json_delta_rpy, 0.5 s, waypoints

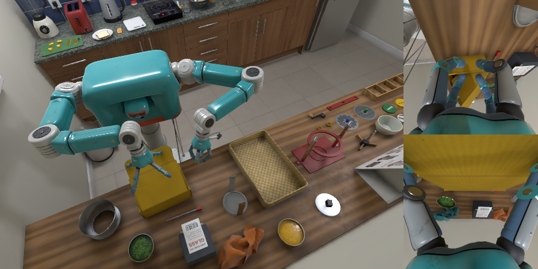R 464 13 1081, 26 4 -96, 55 82 19, 126, tips 0 -104 100, 105 0 99, 0 102 103, -102 0 103. L 411 231 1013, 25 -23 -94, 55 84 -6, 30, tips 0 21 123, 22 0 123, 0 -22 123, -22 0 123. Base. Camera 923 169 1870, -60 10 -80, 25 97 -6

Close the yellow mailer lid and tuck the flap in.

{"right": {"position": {"x": -34.8, "y": -6.6, "z": -52.1}, "rotation": {"roll": 1.0, "pitch": -4.0, "yaw": -0.1}, "thumb": {"thumb_x": 0.0, "thumb_y": -1.6, "thumb_z": -2.4}, "index": {"index_x": 2.0, "index_y": 0.0, "index_z": -2.5}, "middle": {"middle_x": 0.0, "middle_y": 3.1, "middle_z": -4.3}, "ring": {"ring_x": -3.1, "ring_y": 0.0, "ring_z": -4.3}}, "left": {"position": {"x": 93.9, "y": -54.7, "z": -4.5}, "rotation": {"roll": -20.9, "pitch": 1.0, "yaw": -4.8}, "thumb": {"thumb_x": 0.0, "thumb_y": -0.1, "thumb_z": 0.0}, "index": {"index_x": -0.1, "index_y": 0.0, "index_z": 0.0}, "middle": {"middle_x": 0.0, "middle_y": -0.6, "middle_z": -0.3}, "ring": {"ring_x": -0.7, "ring_y": 0.0, "ring_z": 0.0}}, "base": {"forward": -0.2, "left": 0.0, "turn_left": 0.0}}
